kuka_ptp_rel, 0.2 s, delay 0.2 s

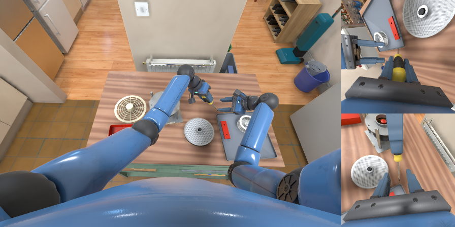R joints 28 10 98 44 -99 82, 530 -285 178, 39 57 -72, 92 -27 28, 44. L joints -30 39 59 33 -82 0, 560 -209 195, -7 -59 -80, 48 68 -55, 27. Torso joints 845. Base. Head -1 61. Camera 96 -2 873, 49 -1 -87, -2 -100 0

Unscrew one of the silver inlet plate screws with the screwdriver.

R: PTP_REL {A1 -1.21, A2 2.14, A3 -1.16, A4 -3.42, A5 -1.82, A6 -6.51}
L: PTP_REL {A1 0.82, A2 1.42, A3 3.29, A4 -7.27, A5 -8.03, A6 -0.11}
L: GRIP(0.3)
